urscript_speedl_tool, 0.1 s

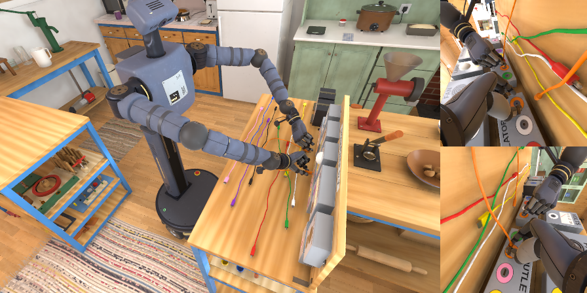R 316 775 609, 73 62 -28, 35 0 94, 0, tips 18 36 124, 16 57 125, 7 45 63, -10 43 55, -22 42 51. L 378 773 756, 76 56 -34, 41 0 91, 13, tips 15 -27 124, 15 -66 125, 7 -43 74, -10 -40 66, -21 -39 60. Base. Camera 1691, -5 70 71, 100 7 0

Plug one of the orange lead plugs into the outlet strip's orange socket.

speedl(in_tool([-0.003, 0.000, -0.001, -0.03, 0.00, -0.01]), a=5) # right
rq_move(255) # right
set_thumb([0.000, 0.000, 0.000]) # right
set_index([0.000, 0.000, 0.000]) # right
set_middle([0.000, 0.000, 0.000]) # right
set_ring([0.000, 0.000, 0.000]) # right
set_little([0.000, 0.000, 0.000]) # right
speedl(in_tool([0.000, 0.000, 0.000, 0.00, 0.00, 0.00]), a=5) # left
rq_move(221) # left
set_thumb([0.000, 0.000, 0.000]) # left
set_index([0.000, 0.000, 0.000]) # left
set_middle([0.000, 0.000, 0.000]) # left
set_ring([0.000, 0.000, 0.000]) # left
set_little([0.000, 0.000, 0.000]) # left
set_base([0.000, 0.000, 0.00])
